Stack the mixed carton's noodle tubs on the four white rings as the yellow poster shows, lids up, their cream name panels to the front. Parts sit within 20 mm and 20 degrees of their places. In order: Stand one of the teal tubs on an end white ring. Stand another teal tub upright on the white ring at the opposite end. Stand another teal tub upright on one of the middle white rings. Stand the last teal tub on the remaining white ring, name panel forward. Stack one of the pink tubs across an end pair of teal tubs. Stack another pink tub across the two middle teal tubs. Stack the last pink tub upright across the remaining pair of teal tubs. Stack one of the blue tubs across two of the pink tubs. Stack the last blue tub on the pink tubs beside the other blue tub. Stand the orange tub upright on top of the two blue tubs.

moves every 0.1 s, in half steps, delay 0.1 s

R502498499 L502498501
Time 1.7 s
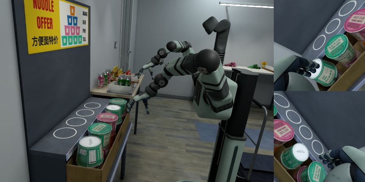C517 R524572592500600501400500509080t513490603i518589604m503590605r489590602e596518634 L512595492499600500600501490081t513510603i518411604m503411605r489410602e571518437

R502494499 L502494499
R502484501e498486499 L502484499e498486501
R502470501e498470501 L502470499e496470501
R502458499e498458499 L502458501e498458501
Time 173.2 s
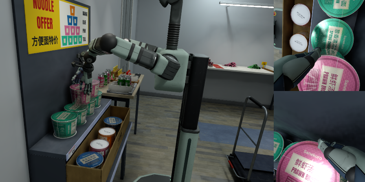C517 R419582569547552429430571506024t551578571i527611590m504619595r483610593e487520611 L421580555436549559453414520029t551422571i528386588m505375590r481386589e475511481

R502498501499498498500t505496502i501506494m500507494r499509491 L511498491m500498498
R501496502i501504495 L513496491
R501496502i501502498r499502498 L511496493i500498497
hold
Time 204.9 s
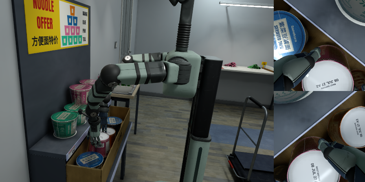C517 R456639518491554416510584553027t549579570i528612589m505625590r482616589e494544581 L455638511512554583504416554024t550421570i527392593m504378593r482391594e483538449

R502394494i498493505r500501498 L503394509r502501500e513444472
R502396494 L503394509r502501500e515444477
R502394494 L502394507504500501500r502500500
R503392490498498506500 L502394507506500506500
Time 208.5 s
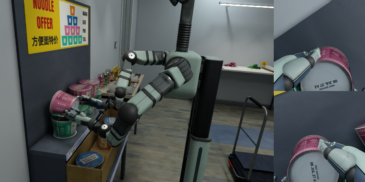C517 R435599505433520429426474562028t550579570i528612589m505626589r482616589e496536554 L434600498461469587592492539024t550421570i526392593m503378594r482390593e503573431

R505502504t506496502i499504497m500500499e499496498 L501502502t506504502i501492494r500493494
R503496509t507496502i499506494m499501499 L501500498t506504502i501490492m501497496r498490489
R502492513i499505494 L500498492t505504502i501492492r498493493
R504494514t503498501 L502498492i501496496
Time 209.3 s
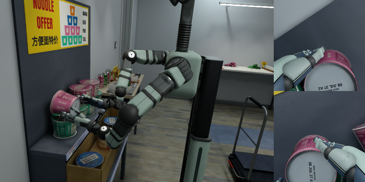C517 R436599507434520428425475561035t558574573i528616586m504627588r481618586e496534556 L434601496462468587592493538035t557426573i528382584m504376591r481380584e503574431

hold
L504498501
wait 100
R501498502
R500494506498498493500 L502492501498502493500
R499488510494498486500 L501486498493504488500
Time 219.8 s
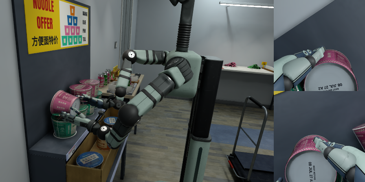C517 R436599507434521427425476561035t558574573i528616586m504627588r482617587e496534556 L434601497462469587592492538035t557426573i528381584m504376591r481380584e503574431

R498480514491498476500 L499478496489504480500
R497474518489498469500e498446541 L500474494489504474500
R495470517487496467500e499444550 L500472492488504471500
R493472517485496466500e503448545 L500474494488504471500
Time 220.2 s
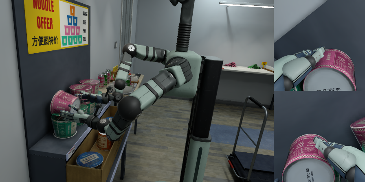C517 R435595510440527425421495561035t558574573i528616586m504627588r482617587e495525561 L433598495460481590591480536035t557426573i528381584m504376591r481380584e503563423

R491476516485496466500e505454537 L499474498488506471500
R490478514485496466500e505464537 L496474499488506471500
R490480512487496467500 L496474501486506471500
R488482513485496468500 L495476503486506471500
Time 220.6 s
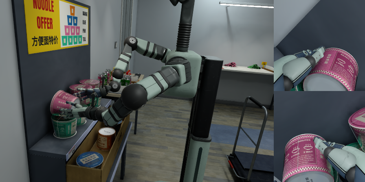C517 R433590512450532420422522558035t558574573i528616586m504627588r482617587e496515571 L431593494461498592586464535035t557426573i528381584m504376591r481380584e506550415

R485484514485496468500e509474526 L493476502488504471500
R485484514485496466500e508478521 L493478502488504471500
R486484512485496466500 L491478501489506469500
R486486512483496468500 L489478503487504469500
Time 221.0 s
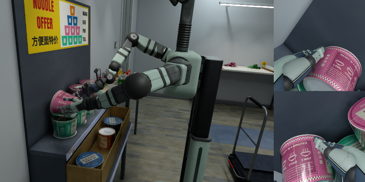C517 R430587515460534415429547552035t558574573i528616586m504627588r482617587e498509577 L429589494466514593578449536035t557426573i528381584m504376591r481380584e508539412

R483488516485496468500 L488478505487504469500
R483490516485496468500 L486480504488504471500
R483490514483498468500 L486482504489504469500
R483492514483498468500 L486480504489504469500
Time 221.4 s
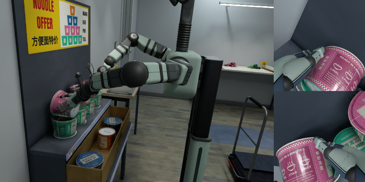C517 R426585517470531410442569543035t558574573i528616586m504627588r482617587e499509584 L426585495473528592566436539035t557426573i528381584m504376591r481380584e505530414

R483492516485496468500 L484480505489504469500
R483494516485496468500 L481482507490504470500
R481498513483498468500 L481484509490504470500
R482502511483498468500 L480486511490502470500
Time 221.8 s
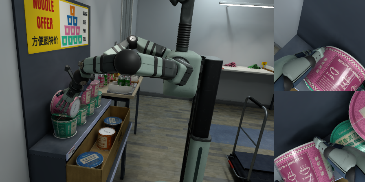C517 R422583519478526406458584534035t558574573i528616586m504627588r482617587e498514587 L423582495482539590553427542035t557426573i528381584m504376591r481380584e498522422

R483502507483498468500 L481490515490502470500
R484504505483498468500 L480492517490502470500
R484504504484500472500 L482494518491502474500
R489502501488500478500i500504496m500498502r500504495 L486496519494502479500i500498498m500496495r500498498
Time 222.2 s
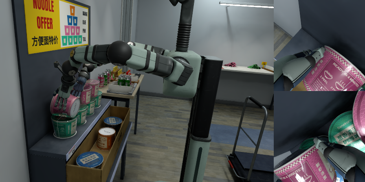C517 R417584521485517403483596520035t558574573i528616586m504627588r482617587e495524586 L417580498495549587534419547035t557426573i528381584m504376591r481380584e490516436

R495498494491500487500i500501499m500495505r500501499 L495500522496502486500i500501501m500499498r501501501
R502496488495500494500i500497502m500492507r500498502 L501500523i499504504m500502502r501504504
R504494487i499494505m500490508r500495504 L505502518i499507506m500505504r501508507
R504494489i499494505m500486510r501494504 L506500514i499506505m500497497r501509508
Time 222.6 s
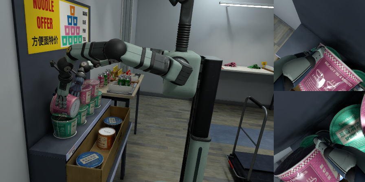C517 R415584520486513402491599515032t558574573i528616586m504621593r482616589e494530582 L416580503500551586528418549033t557426573i528385587m504377592r482382586e486515447

Ri501505494m500501500r501495503 Li501494494m501494493r501512509
Rr501495503 L504498514r501506505
R507494492498498501500r500499500 Li501496496m501497496r501500500
R506492494i500503497m500496503r498507493 L503496509t499499499i500499499m500500499r501502501
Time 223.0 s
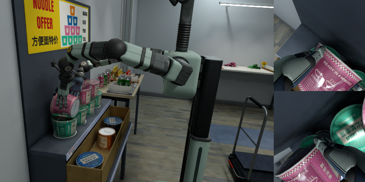C517 R415584519486515402492598516033t558574573i528617585m505622593r483610594e494530581 L416580503500552585528418550036t557426573i528382584m505374589r482387590e486515448

R506486495t498501500i500501499m500494505r498506494 L504488507t497497499i500501501m500501501r501505504
R506478495t497502499i500499500m500492506r499503496 L505480506t495496498
R505474497t497502499m500492506r500501499 L505476506m500500499
R505472497t496503499i500499501 L505476506i500501501
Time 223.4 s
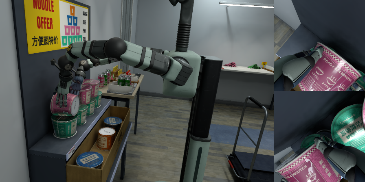C517 R415581519486515402492598516032t556575572i528618584m505623592r482612592e494529581 L416578503500552585528418550032t554423572i528383585m505375590r482386590e486514448

Rt496503499i499496504 L505484506t498499499
R506490495i499495505r500502498 Lt498499499i500502501
Li500502501
Rm499493505r500502498 Li500502502
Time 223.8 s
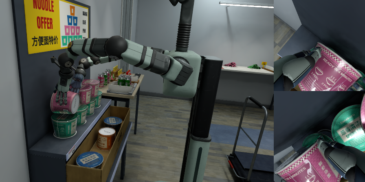C517 R415579519486515402492598516028t552578571i528615586m505621593r482611592e494527581 L416575503500553585528418550030t551422570i528383585m505375591r482386590e486512449

Rt499500500m498493505 Li499504504
Ri500497503 Li499505505
Rm498493506
Rt499500499 Lm501499498
Li500503503r501504503
hold
R508494494497500503500 L506498508503502503500
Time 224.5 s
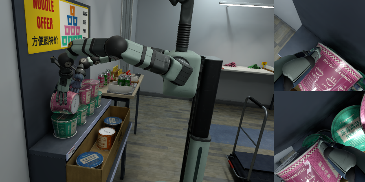C517 R415579519486515402492598516027t550578570i528615587m505621594r482611593e494527581 L416575503500553585528418551029t550421570i528385587m505376591r482387590e487512449

R512490493499500510500 L510496507506504508500i499503503r501505504
R517486491503504518500 L515494505510508516500
R525482487507506525500 L521494500515510526500
R530480484509508532500 L526492497517512532500
